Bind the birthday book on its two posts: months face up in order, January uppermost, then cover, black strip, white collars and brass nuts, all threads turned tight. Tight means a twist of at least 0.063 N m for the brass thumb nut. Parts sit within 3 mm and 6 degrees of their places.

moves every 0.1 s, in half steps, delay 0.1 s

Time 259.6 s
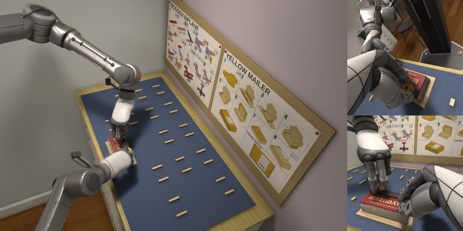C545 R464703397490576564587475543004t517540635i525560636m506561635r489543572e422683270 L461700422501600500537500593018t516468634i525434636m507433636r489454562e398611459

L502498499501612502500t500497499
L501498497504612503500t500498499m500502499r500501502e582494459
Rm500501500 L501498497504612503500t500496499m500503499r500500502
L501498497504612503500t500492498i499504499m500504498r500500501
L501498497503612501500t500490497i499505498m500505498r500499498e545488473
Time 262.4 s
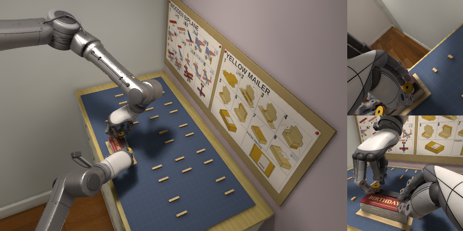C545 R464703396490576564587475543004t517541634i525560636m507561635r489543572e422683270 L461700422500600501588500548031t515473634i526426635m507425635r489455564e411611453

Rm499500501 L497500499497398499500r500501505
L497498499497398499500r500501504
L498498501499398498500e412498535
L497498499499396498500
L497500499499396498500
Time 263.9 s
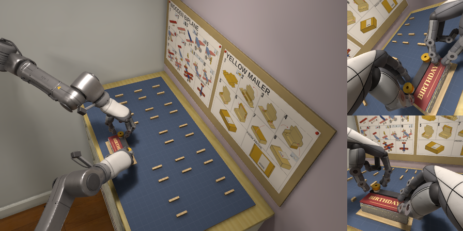C545 R464703396490576564587475543004t517540635i525560636m507561635r489543572e422683270 L461700422499600499402499481032t515473634i525425636m507425636r489456571e352648445

L500498496504396500500
L500498496504396500500e554590399
Rm500501500 L502498495504396500500
Rt500498500 L502498495503412501500
L501498493503452501500
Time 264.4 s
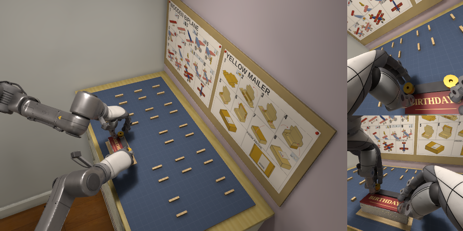C545 R464703396490576564587475543004t517541634i525560636m507561635r489543572e422683270 L461700422501600499455499411032t515473634i525425636m507425636r489456571e365670419

hold
Rm500500501
hold
hold
hold
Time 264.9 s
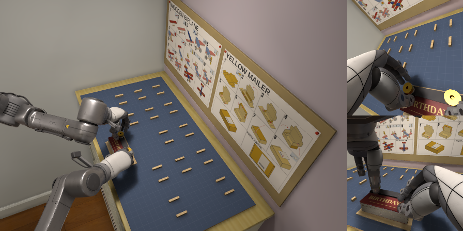C545 R464703396490576564587475543004t517540634i525560636m507561635r489543572e422683270 L461700422500600500461500408032t515473634i525425636m507425636r489456571e367671417

Rm500500501
L499500498
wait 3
Lt501496500i500504500m500504500
Rm499500501 L500498500500502500500t501494500i500506500m500506500
L500498500500504500500i500506500m500506500
L499498498500506500500t501495500i500505500m500505500
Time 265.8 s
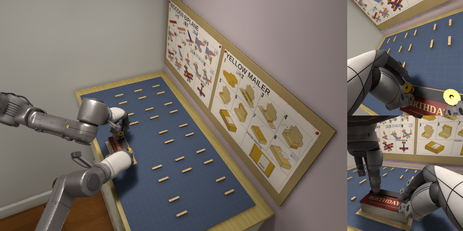C545 R464703396490576564587475543004t517540634i525560636m507561635r489543572e422683270 L461700422500600500459500409022t515469634i525431636m507430636r489456571e367671417

L499500498500514500500t500496499i500503499m500502499r500500499e490490521
Rt500499501 L499500498500528500500t500496499m499502499r500500497
Rm500499501 L500500500500560500500t500494499i500505499m499504499
L500500500500592500500i500504499m500504499r500500497e437434592
L498498501500608500500r500500497
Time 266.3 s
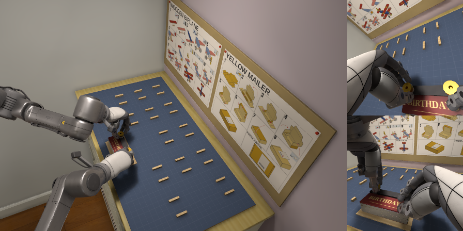C545 R464703396490576564587475543004t517540635i525560636m507561636r489543572e422683270 L461700422500600501425500434018t516468635i526434635m506433635r489456568e358663430

L497498499498612501500r500499497
L499498498497612499500t500495498m500502499e477380606
L499500498497612499500t500496499i499502500
L500500500497608499500t500496499r500500501
L500498500496606500500t500494499m500503499
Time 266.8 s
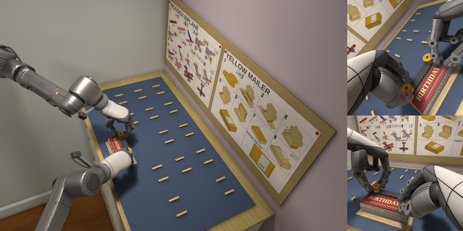C545 R464703396490576564587475543004t517540635i525560636m507561636r489543572e422683270 L461701422500600502404499529018t516468635i525434635m507432635r489455565e356632456

L499498503496598502500r501500500
L501496506498590501500t500494498r500500499e596394535
L502496504498590501500t500494498
L502496499498598501500t500496499
Rm499500500 L501494497499606503500t500496499i499505498m500504499
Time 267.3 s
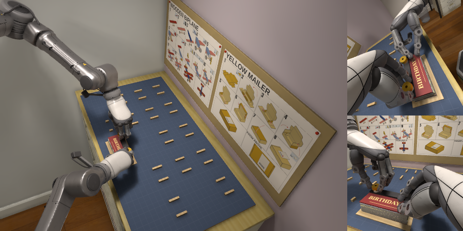C545 R464703396490576564587475543004t517540635i525560636m507561636r489543572e422683270 L461701423501600501452499588017t516466634i526432636m507432636r489455565e378610464

Rt500498500 L501496497499610503500
L503496496499612503500
L503496496501612502500e605504463
L501496497502612504500
L501496497502612504500
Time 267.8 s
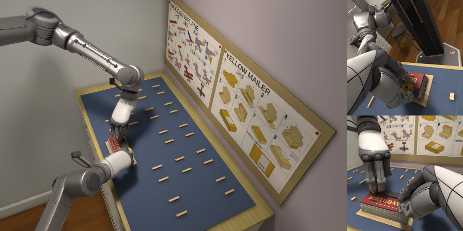C545 R464703397490576564587475543004t517540634i525560636m506561635r489543572e422683270 L461701422502600500548499587017t516467634i525433635m507432636r489455565e402612457

Rt500499500m500500501 L503496496504612503500e582494459
L501496497503612501500
L501496497503612501500e558486469
L501496497503612501500t500495499i500503500m500503499
L501496497503596501500t500494499
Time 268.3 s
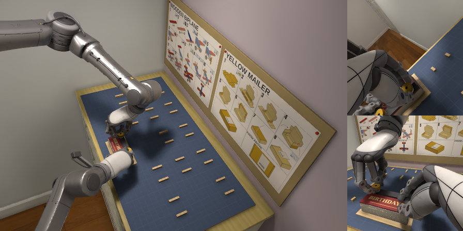C545 R464703397490576564587475543004t517540634i525560636m507561635r489543572e422683270 L461701422501600499600499505018t516467634i525433635m507433636r489455565e418610449

L501496497503554501500t500494499
Lt500495499
Lt499496499m500502499
Lt499497499i499502499r500500501
Lt500498499m500501499
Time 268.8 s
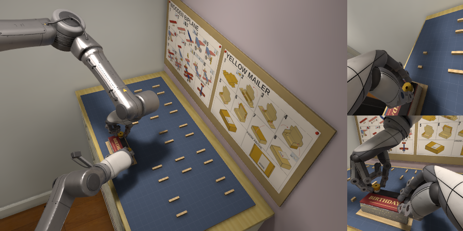C545 R464703396490576564587475543004t517540634i525560636m507561635r489543572e422683270 L461701422500600500596500472018t516467634i526433636m507432636r489455566e419609448

Lt500499500i500501500m500501500r500500499
Rt500500501 L501498497500496500500t500501500i501500500m500499500r500500499
L501498497500488500500i500499500
L499498498500470500500t500501500i500499500m500499500
L499498498500438500500t500501500i500499500m500499500
Rt500499500 L500500500500410500500t499504500i500496500m500496500e475512513
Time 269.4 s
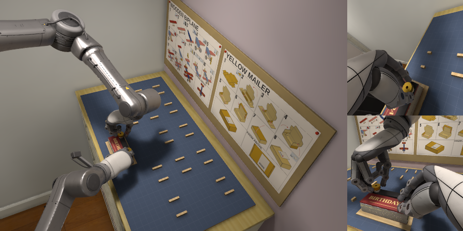C545 R464703396490576564587475543004t517541635i525560636m507561636r489543572e422683270 L461700422500600500600500504022t515468634i526430636m507430636r489455565e418611449

L498500501500398500500t499506500i499492499m500495499r500501503
Rm501500500 L498498501498398501500t499504500i499495499r500501505e454508525
L498498501497398499500r500501505
L497500499499398498500i500501500r500500503e434504533
Rt500498500 L497500499499398498500r500500502
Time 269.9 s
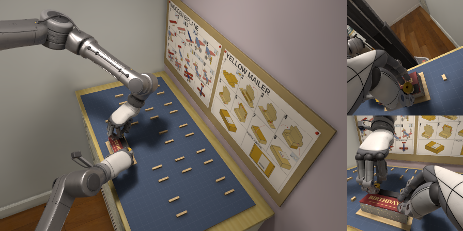C545 R464703396490576564587475543003t517542634i525560636m508561635r489543572e422683270 L461700422500600501563499578032t515473634i525425635m507425635r489457570e405612456

Rm499500500 L497498499499398498500
L496498500497398499500e412496533
L497498499499396498500
Rt500497501m499500501 L497500499499396498500
L497500499499398498500
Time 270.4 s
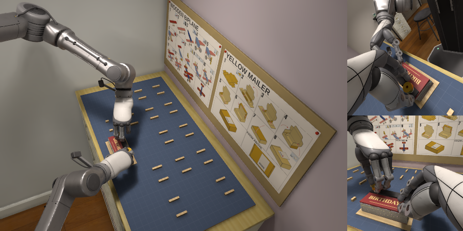C545 R464703396490576564587475543004t517541634i525560636m507561635r489543572e422683270 L461700423499600501473499596032t515473634i525425635m507425635r489457571e382611463

L496500497500404496500
L498498492500408496500e402558491
L499498489498406496500e391612465
Rm500500501 L496500493500402496500e399630446
L499498494503400496500e421632428
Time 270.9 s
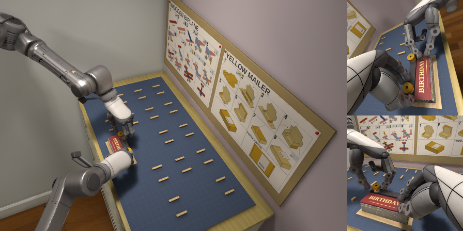C545 R464703397490576564587475543004t517541634i525560636m507561635r489543572e422683270 L461701422499600499405499532032t515473634i525426635m507425635r489457571e358628459

L500498496503398496500
L501498497503396496500
L501500497504396498500
L501498497504396498500
L500498496504396500500e551594396
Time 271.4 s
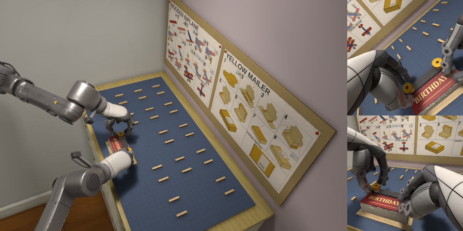C545 R464703396490576564587475543004t517540634i525560636m507561635r489543572e422683270 L461700422500600499413499450032t515473634i525425635m507425635r489457571e354659434

L502498495503398501500
L502498495503404501500
L499498494503438501500
L499498494
L499498498504496503500
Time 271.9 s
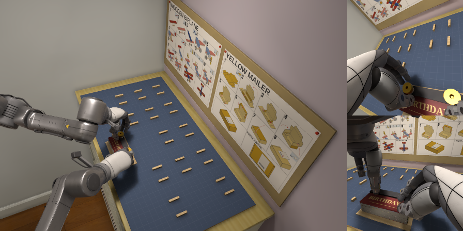C545 R464703396490576564587475543004t517540634i525560636m507561635r489543572e422683270 L461700422501600499461500408032t515473634i525426635m507425635r489457571e366673415

hold
hold
L501498497500502500500t500498500i500501500m500502500
L501498497500504500500t501494500i500505500m500505500
L499498498500504500500
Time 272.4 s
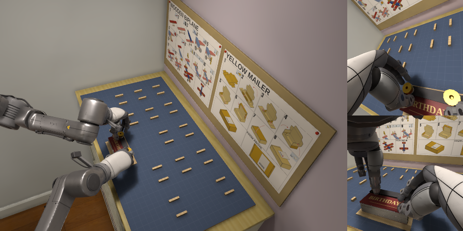C545 R464703396490576564587475543004t517540634i525560636m507561635r489543572e422683270 L461700422500600500460500408027t515471634i525427635m507427635r489457571e367672415

L499500498500506500500t501495500i500505500m500505500
L499500498500514500500t500499500i500501500m500501500e488490521
L499498498500528500500t500495498i500502499m500502499r500500498
L500498500500558500500r500500497
L498498501500588500500t500496499i500502500m500503499r500500497e437440588
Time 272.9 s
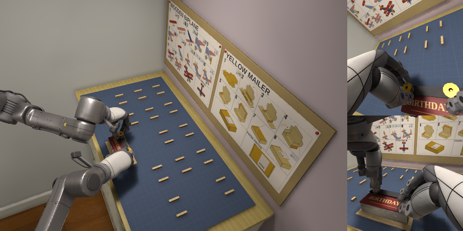C545 R464703396490576564587475543004t517540634i525560636m507561635r489543572e422683270 L461701422499600500439500421019t516467634i525432635m507431635r489457569e362669422

L498498501499602498500r500499497
Rm499499501 L498498501499606498500e451400607
L500498500497606499500r500499498
L500498500497606499500
L500498500497606499500t500496499
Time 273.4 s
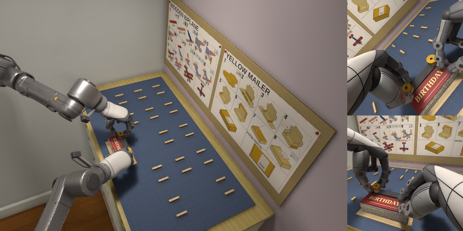C545 R464703397490576564586475543004t517540634i525560636m506560635r489543572e422683270 L461701422499600501400499504019t516467634i526432635m507431635r489455566e353643449

Rm500500501 L500498500497606499500t500495499r500500499
L501496502498598501500t500495499
L502496504498592501500t500495499e594388544
L502496504498594501500
L503496501498598501500
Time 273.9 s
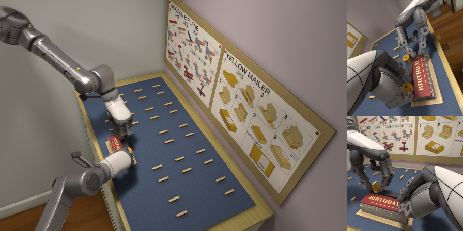C545 R464703397490576564587475543004t517540634i525560636m507560635r489543572e422683270 L461701423501600502449499586018t516465634i526430636m507431635r489455565e372613464

Rt500499500 L503496496497602504500t500498500i499504499
Rm500501501 L502496495497606504500t500498500
L502496495499606503500t500498500
L500496496501606502500t500497499
L501496497502608504500t500496499i500503499e600500463
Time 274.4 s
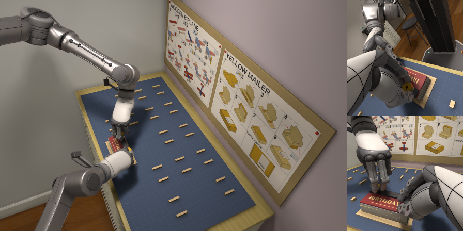C545 R464703397490576564587475543004t517540634i525560636m507560635r489543572e422683270 L461701422502600500531500595018t516467634i525432635m507432635r489455565e394614459

L503498496502608504500t500495499m500502500
L503498496502608504500e585494460
Rt500500501 L502498495503606501500
Rm500501501 L503496496503580501500
L501496497504538503500
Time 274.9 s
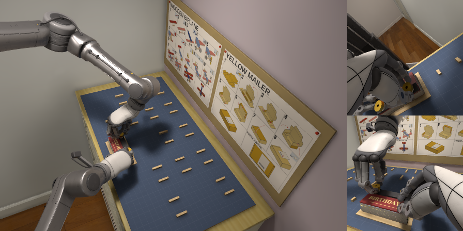C545 R464703396490576564587475543003t517541635i525560636m507561636r489543572e422683270 L461701422501600500595499532018t516466635i526432635m507432636r489455565e413613451

Rt500499500
L499498498500502500500
hold
L499498498500500500500
Lt500490497i499506498m500504498
Rt500498500 Lt501485495i499508498m499507497r500499498
L499498498500518500500t501484495i499508498r500499497
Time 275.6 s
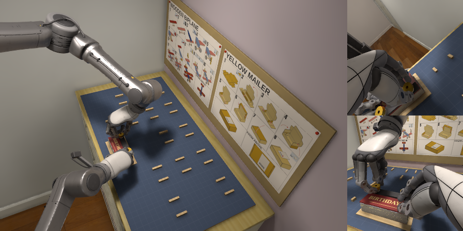C545 R464703396490576564587475543004t517541634i525560636m507561635r489543572e422683270 L461701422500600500595500530017t516466634i526432635m507432635r489455565e414613451

L499498498500546500500t501485496i498508498e523492488
Rm499501500 L499498498500548500500t501485496r500499498
Lt500485496r500499498
Lt500485495i499509497
Lt500485495
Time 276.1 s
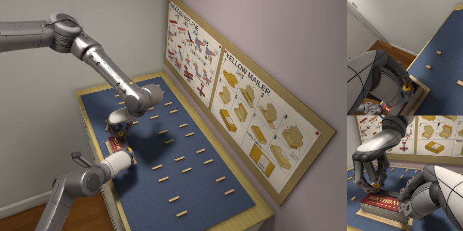C545 R464703397490576564587475543004t517541634i525560636m507561635r489543572e422683270 L461701422500600500600500505016t516465634i525432635m506433635r489453560e417612449

Rm500500501 Lt500485495
Lt500485495
Lt500485495
Rm500500502 L497498499t500485495
Lt500485496
Lt500485495
Lt500485495
Lt499485495
Lt499485495
Lt499485495m501505498
L497498499502514499500t499485495
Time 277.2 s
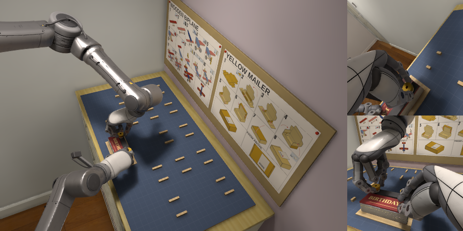C545 R464703396490576564587475543004t517540634i525560636m507560635r489543572e422683270 L461701422500600500600500505016t516465634i526433635m507433635r489453560e417612449

Rt500500501m499501501 L497498499502542499500t499485495
L499498498501550502500t499485495i499507498
L499498498501530502500t499484495
L499498498500510500500t499484495
Rt500499500 L498498501t499484495i498508497
